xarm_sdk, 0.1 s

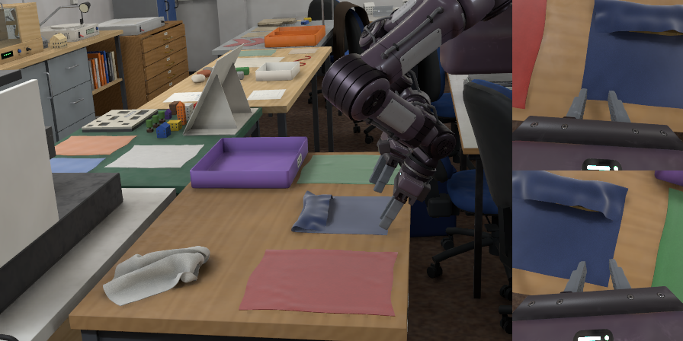R 284 -88 48, 44 0 -90, 27 -95 13, 39. L 256 96 24, 51 0 -86, 0 -100 0, 36. Base. Camera 183 1648 618, 21 -93 -29, -98 -20 -7
right.set_servo_cartesian([283.9, -87.7, 47.9, 171.5, -25.0, 19.4])
right.set_gripper_position(298)
left.set_servo_cartesian([255.6, 96.2, 24.4, -180.0, -30.4, 0.2])
left.set_gripper_position(276)
base.move(0.0, 0.0, 0.0)

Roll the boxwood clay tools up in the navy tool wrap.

right.set_servo_cartesian([271.0, -90.1, 41.9, 175.2, -27.9, 10.7])
right.set_gripper_position(321)
left.set_servo_cartesian([255.6, 96.1, 24.4, -180.0, -30.5, 0.2])
base.move(-0.1, 0.0, 0.0)
